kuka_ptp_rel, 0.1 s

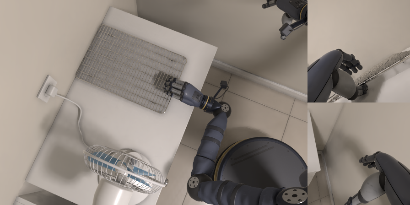R joints 102 14 -78 84 -115 93 -113, 599 9 316, 0 0 -100, 100 0 0, 96, tips 15 -12 123, 21 106 124, 4 106 125, -13 107 122, -28 104 102. L joints 27 38 -58 92 -54 -90 102, 594 351 33, 63 59 -50, -36 -35 -87, 36, tips 15 -22 124, 21 -73 126, 4 -73 126, -13 -74 122, -27 -76 109. Torso joints 654. Camera 326 537 1207, 19 -8 -98, -38 -92 0

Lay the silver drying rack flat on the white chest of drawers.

L: PTP_REL {A1 0.57, A2 -0.10, A3 -0.22, A4 -1.16, A5 -1.22, A6 0.27, A7 0.47}
L: GRIP(32.0)
L: SET_thumb({thumb_x 0.1, thumb_y -1.3, thumb_z -0.5})
L: SET_middle({middle_x 0.0, middle_y 1.0, middle_z 0.0})
L: SET_ring({ring_x 0.0, ring_y 1.0, ring_z 0.0})
L: SET_little({little_x 0.0, little_y 1.0, little_z 0.0})
